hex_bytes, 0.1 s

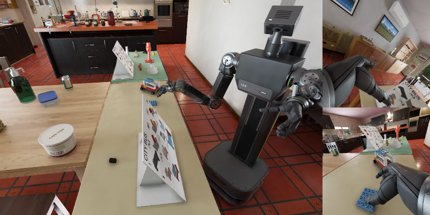R -32 584 1070, -76 64 -12, -18 -3 98, 36, tips 12 6 105, 12 73 105, 5 37 62, -8 34 55, -18 33 50. L 358 330 429, -97 23 -4, -5 -1 100, 81, tips 13 10 103, 18 -89 104, 3 -89 105, -11 -90 102, -24 -88 86. Base. Camera 1425, 0 55 83, 100 1 0

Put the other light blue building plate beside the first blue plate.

7A680584B7E07EA8128C0800800800800800800800800800800800800800800800800800800800800800000800800800800800800800800800800800800800800800800800800
